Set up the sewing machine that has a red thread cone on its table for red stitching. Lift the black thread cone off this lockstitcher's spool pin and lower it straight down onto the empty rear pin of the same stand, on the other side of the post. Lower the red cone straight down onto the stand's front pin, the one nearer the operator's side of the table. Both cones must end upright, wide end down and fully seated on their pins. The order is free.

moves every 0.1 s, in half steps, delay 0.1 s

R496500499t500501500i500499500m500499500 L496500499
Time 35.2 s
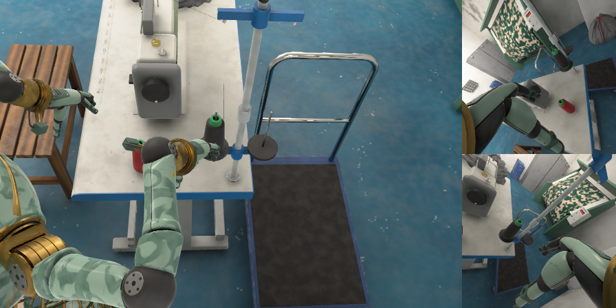C556 R499692368500600500566500575081t513490603i518589604m503590605e486651295 L432700401500600500434500425081t513510603i518411604m503411605e371638413

R499504504503500503500t500505501i500495501m500495500
R505510510509498510500t500504501i500494501
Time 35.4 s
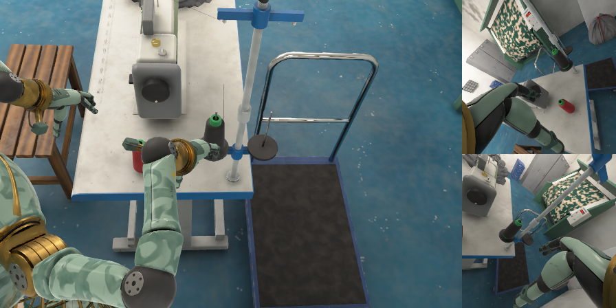C556 R499693369499600501566500575081t513491604i518587605m503588605e486651295 L432700401500600500434500425081t513510603i518411604m503411605e371638413

R511516516517496518500t500505501i500495501m500495500
R516524522521496524500i500499500m500499500
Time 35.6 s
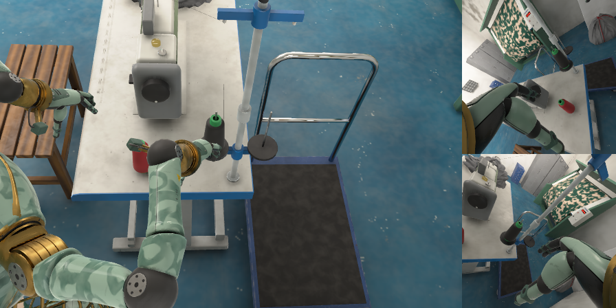C556 R500694371492599507565500576077t513494604i518583605m503585605e487654294 L432700401500600500434500425081t513510603i518411604m503411605e371638413

R517528525523498527500t500512502i500494501m500498500
R518528527525502527500t500501500i500499500m500499500
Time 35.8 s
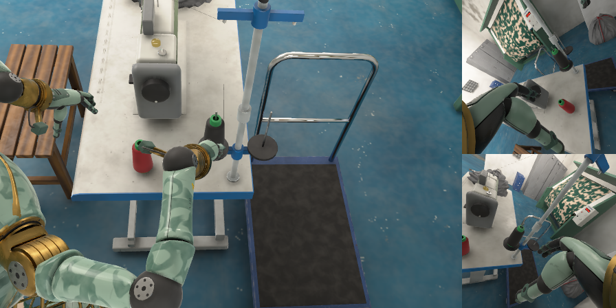C556 R502697374481597515564501577073t513498605i518582606m503584605e489657294 L432700401500600500434500425081t513510603i518411604m503411605e371638413

R516528529525504527500t500509501i500494501m500496500
R514528528525506525500t500496499i500502499m500499500
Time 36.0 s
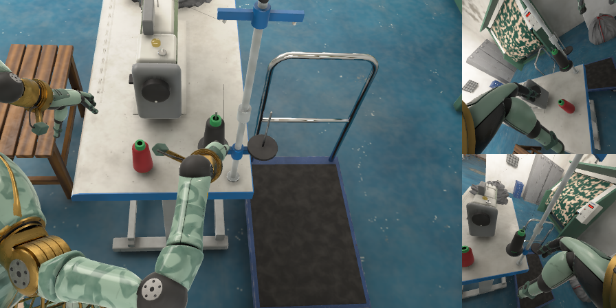C556 R504701378471593524565501576068t513501605i518579606m503583605e490660295 L432700401500600500434500425081t513510603i518411604m503411605e371638413

R512530527525508525500t500505500i500496500m500497500 L496500501
R512530527525510525500t500495499i500503499m500501500
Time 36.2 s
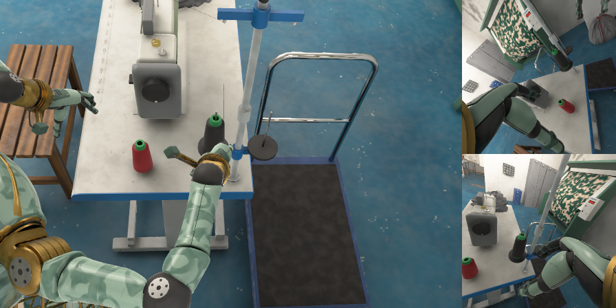C556 R506704381463587533567500574067t513501605i518579606m503581605e492663295 L432700401500600500434500425081t513510603i518411604m503411605e371638413

R512530527524512523500m500501500
R510530527524514523500m500501500
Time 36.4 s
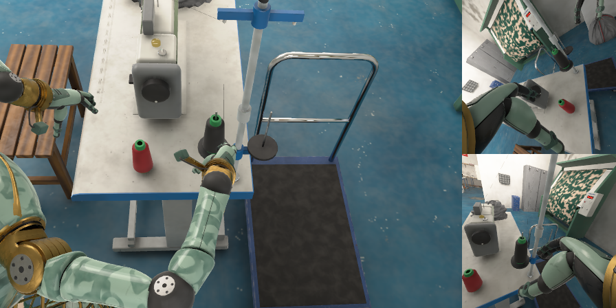C556 R507707385457579543570500571069t513499605i518580605m503582605e493666297 L432700401500600500434500425081t513510603i518411604m503411605e371638413

R507532528525516521500
R507532528525520519500i500501500
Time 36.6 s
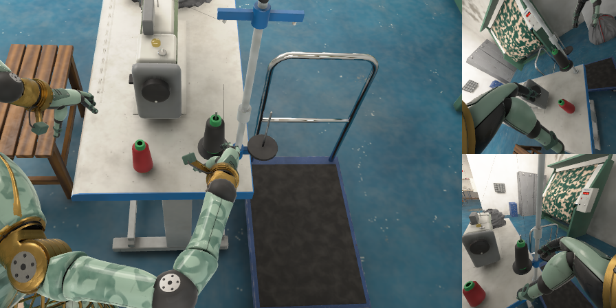C556 R509710388453571552574500567071t513498605i518581605m503582605e494669298 L432700401500600500434500425081t513510603i518411604m503411605e371638413

R506530527523522518500
R502528526524522517500
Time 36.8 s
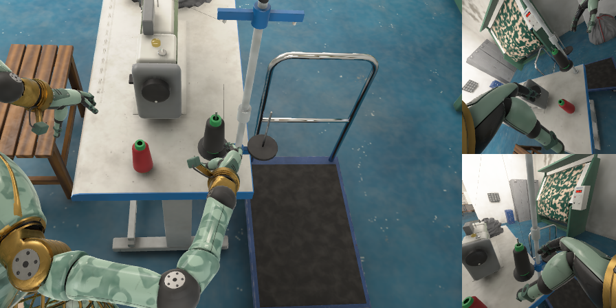C556 R510713392453563562580500561072t513497605i518582605m503582605e495672300 L432700401500600500434500425081t513510603i518411604m503411605e371638413

R502528526523524514500
R500528525523526514500
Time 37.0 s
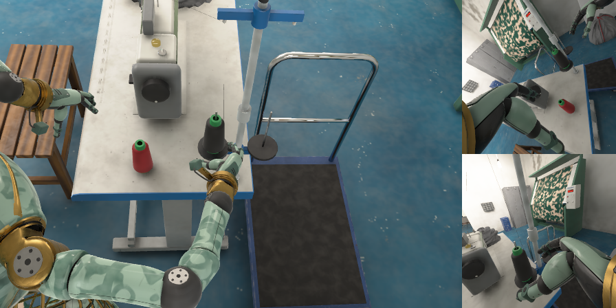C556 R511716395455554571585500553072t513497605i518582605m503582605e495674302 L432700401500600500434500425081t513510603i518411604m503411605e371638413

R498526525523526512500
R498526525522528510500
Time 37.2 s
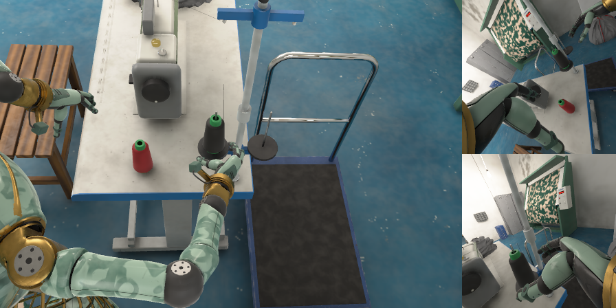C556 R511719398460545580589500545072t513497605i518582605m503582605e496675305 L432700401500600500434500425081t513510603i518411604m503411605e371638413

R497526527521530507500
R495526526519530506500
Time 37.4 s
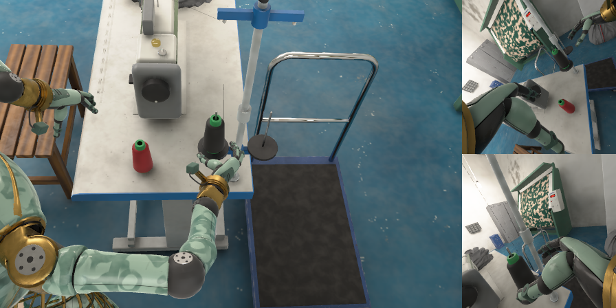C556 R512722401468537587594500534072t513497605i518582605m503582605e496677310 L432700401500600500434500425081t513510603i518411604m503411605e371638413

R494524525518530504500
R494522523518532504500
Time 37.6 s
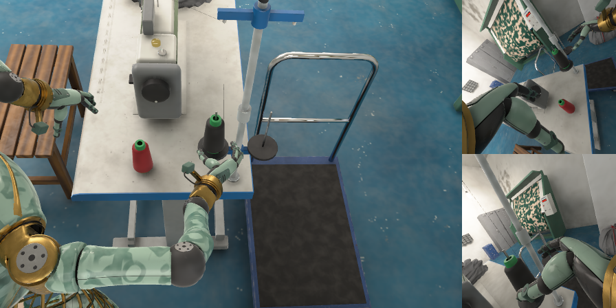C556 R512725404478531593597500523072t513497605i518582605m503582605e496680316 L432700401500600500434500425081t513510603i518411604m503411605e371638413

R494520523514528503500
R495516521511522499500
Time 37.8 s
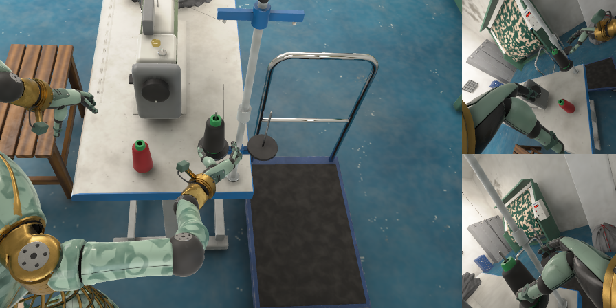C556 R512727407488525596599500513072t513497605i518582605m503582605e495683321 L432700401500600500434500425081t513510603i518411604m503411605e371638413

R496508513506514500500
hold
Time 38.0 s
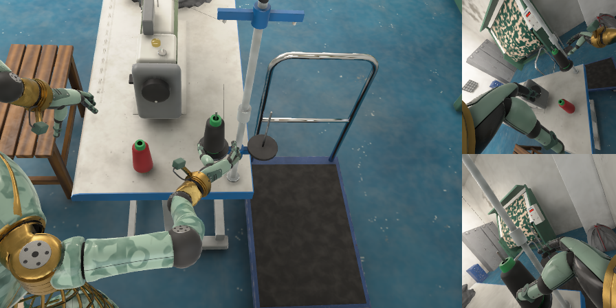C556 R512728409493522597600500507072t513497605i518582605m503582605e494685324 L432700401500600500434500425081t513510603i518411604m503411605e371638413

hold
hold
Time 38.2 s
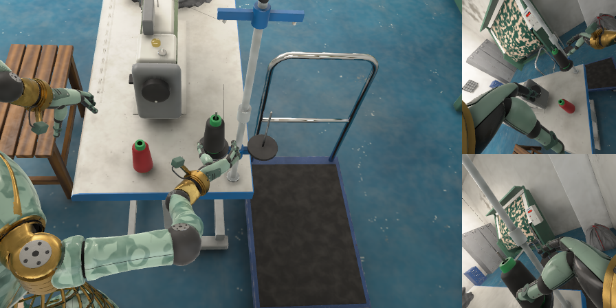C556 R512728409494522597600500506072t513497605i518582605m503582605e494685324 L432700401500600500434500425081t513510603i518411604m503411605e371638413

hold
R496500499
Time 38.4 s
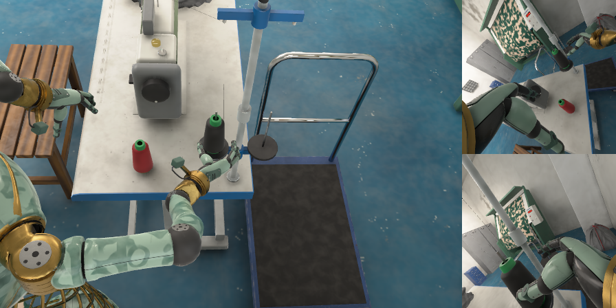C556 R512728409494522597600500506072t513497605i518582605m503582605e494685324 L432700401500600500434500425081t513510603i518411604m503411605e371638413

R494498498
hold
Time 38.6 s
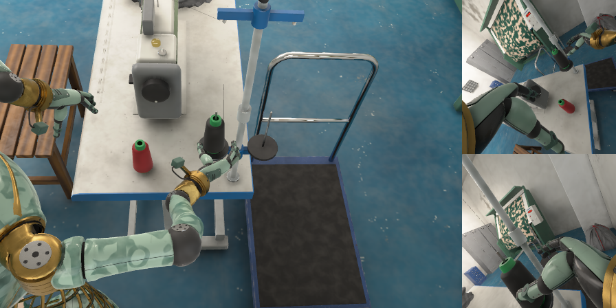C556 R512728409494522597600500506072t513497605i518582605m503582605e494685324 L432700401500600500434500425081t513510603i518411604m503411605e371638413

hold
R495500503i500499500m500499500
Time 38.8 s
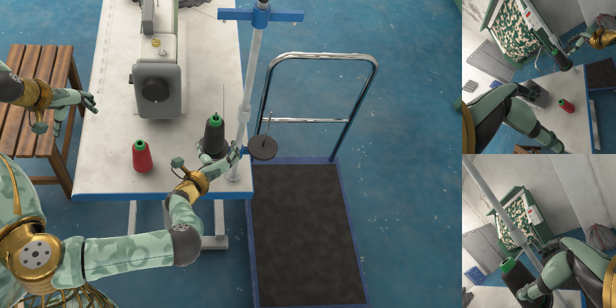C556 R512728409494522597600500506072t513497605i518582605m503582605e494685324 L432700401500600500434500425081t513510603i518411604m503411605e371638413

R494504523t500504500i500494500m500495500
R494508544
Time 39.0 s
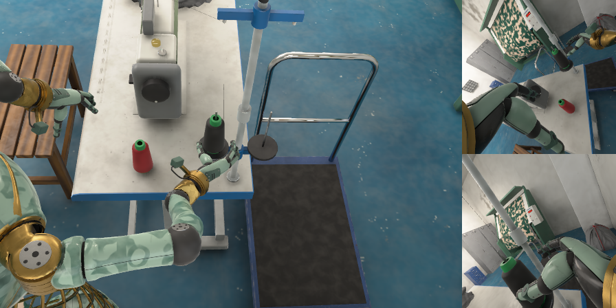C556 R511728411494522597600500507070t513498605i518580605m503580605e494686326 L432700401500600500434500425081t513510603i518411604m503411605e371638413

R495510553t500504500i500495500m500495500
R494510555t500504500i500494500m500495500
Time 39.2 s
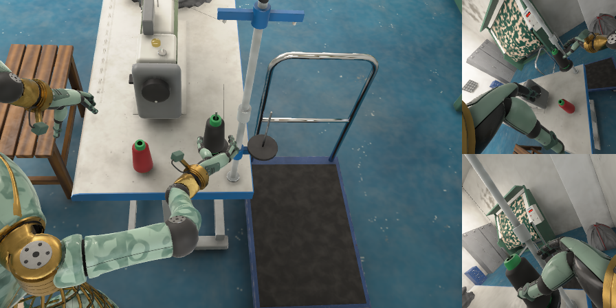C556 R511730417493522597600500507063t513501605i518576605m503577605e492688331 L432700401500600500434500425081t513510603i518411604m503411605e371638413

R494508542t500504500i500494500m500495500
R494504525t500504500i500495500m500495500
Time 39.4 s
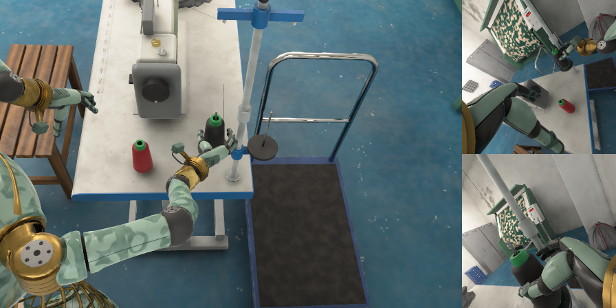C556 R511731422494522597600500507057t513503605i518572605m504574605e490689336 L432700401500600500434500425081t513510603i518411604m503411605e371638413

R494502511t500504500i500495500m500495500
Rt500504500i500495500m500495500
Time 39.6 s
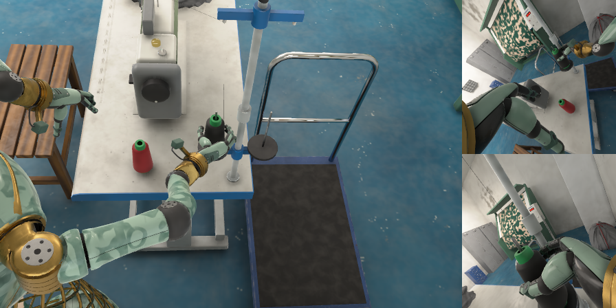C556 R510731424494522597600500507052t513506605i518569605m504571605e489690337 L431700401500600500434500425081t513510603i518411604m503411605e371638413

Rt500504500i500495500m500495500
Rt500504500i500495500m500495500
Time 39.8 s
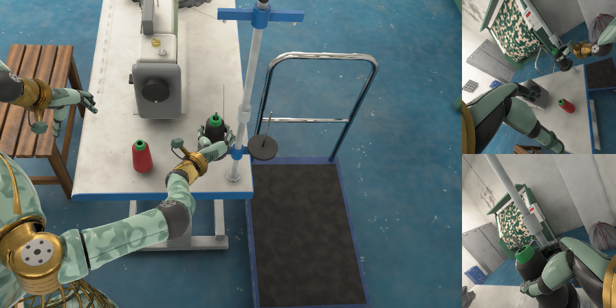C556 R510731424494522597600500506047t513508605i518566605m504568605e489690338 L432700401500600500434500425081t513510603i518411604m503411605e371638413

Rt500504500i500495500m500495500
Rt500499500i500495500m500495500
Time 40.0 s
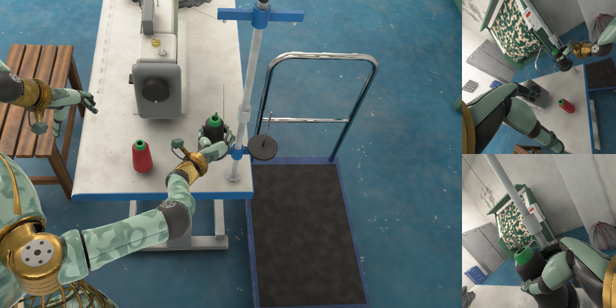C556 R511731424494522597600500506043t513509605i518564605m504566605e489690338 L432700401500600500434500425081t513510603i518411604m503411605e371638413

Rt500505500i500498500m500499500
Rt501515498i500493499m500497499
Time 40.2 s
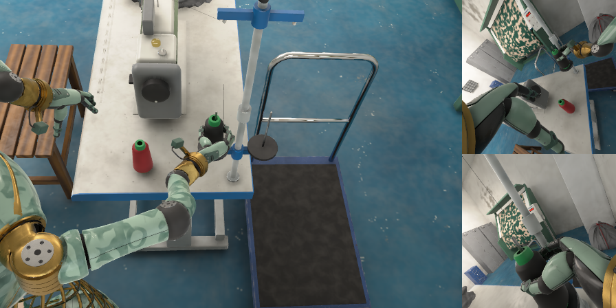C556 R511731424494522597600500506043t513508605i518562605m504564606e489690338 L432700401500600500434500425081t513510603i518411604m503411605e371638413

R497496497t501524496i500489497m500495498
R499486497t501523496i500488497m500494498
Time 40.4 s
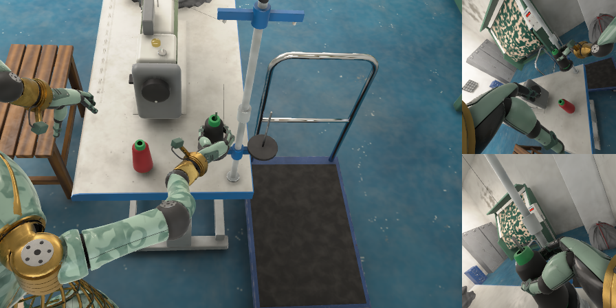C556 R510731424494523597600500506040t513511604i518563605m504565605e489690337 L432700401500600500434500425081t513510603i518411604m503411605e371638413

R499472497t502523496i499485497m500490498
R499454497i499485497
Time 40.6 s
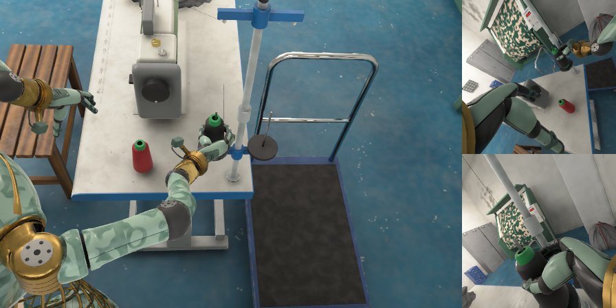C556 R511729424494523597600500506039t512512604i518562605m504565605e489688337 L432700401500600500434500425081t513510603i518411604m503411605e371638413

R497434497
R496416499t502523495
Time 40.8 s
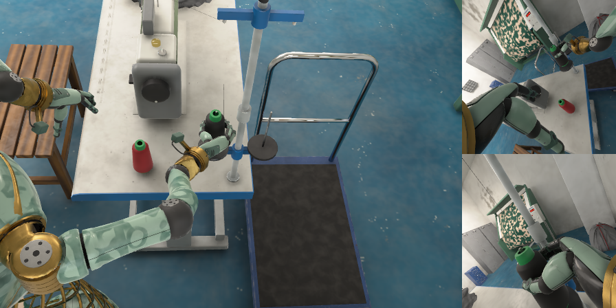C556 R511722424494523597600500506039t513512605i517562605m503564605e491683335 L432700401500600500434500425081t513510603i518411604m503411605e371638413

R496402499
R496396499
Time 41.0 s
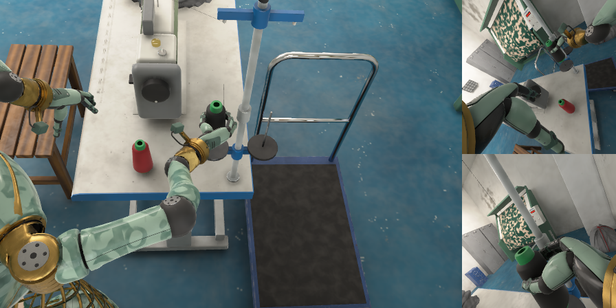C556 R511711424494523597600500506039t513512604i517562605m503564605e492675333 L432700401500600500434500425081t513510603i518411604m503411605e371638413

R496398499
R496412499
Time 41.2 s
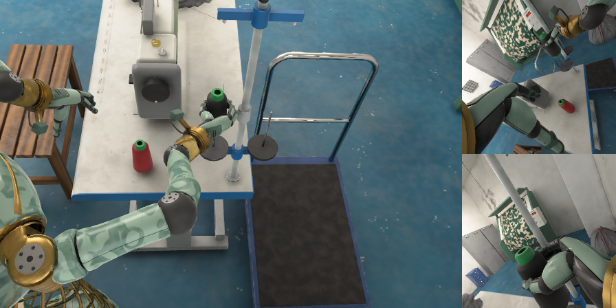C556 R510700424494523597600500506039t513512604i517562605m503564606e491668331 L432700401500600500434500425081t513510603i518411604m503411605e371638413

R500428494
R508444475501506498500
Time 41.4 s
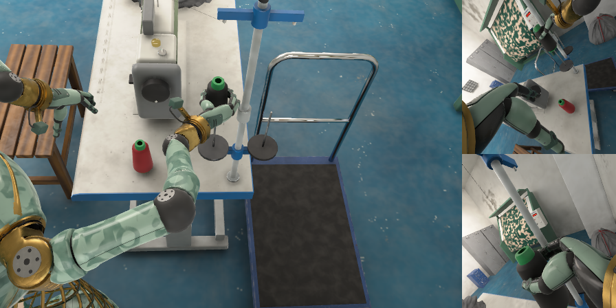C556 R511692424494523597600500506039t513512604i517562605m503564606e491663329 L432700401500600500434500425081t513510603i518411604m503411605e371638413

R522458455501512498500
R544470443500518500500
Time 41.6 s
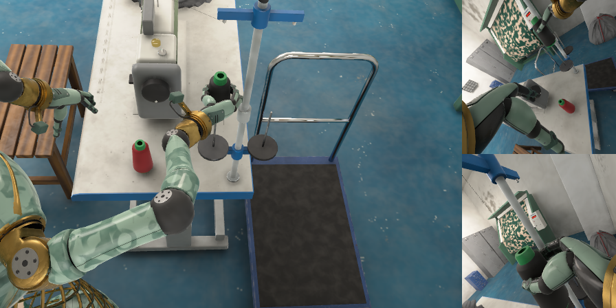C556 R513687419498523597600500502039t513512604i517562605m503564606e491659325 L432700401500600500434500425081t513510603i518411604m503411605e371638413

R566480442500522500500
R584490463500522500500
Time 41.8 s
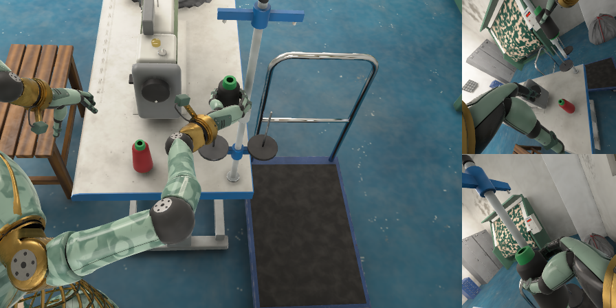C556 R521685413506523597600500494039t513512604i517562605m503564606e491658321 L432700401500600500434500425081t513510603i518411604m503411605e371638413

R591498493500520500500
R586506527500514500500
